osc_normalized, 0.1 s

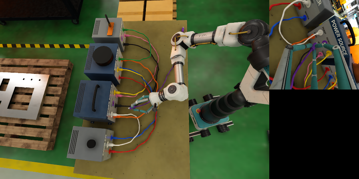R 640 -133 146, 84 -8 -54, 16 -91 38, 13, tips 0 -14 199, 8 5 197, -12 8 199. Base. Camera 580 96 1089, 2 -34 -94, -96 27 -12

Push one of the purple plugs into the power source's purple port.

[0.077, -0.060, -0.031, 0.003, 0.000, -0.087, 1.00, 0.000, 0.003, -0.007, -0.002, -0.004, -0.009, 0.006, 0.000, -0.006, 0.000, 0.000, 0.000]
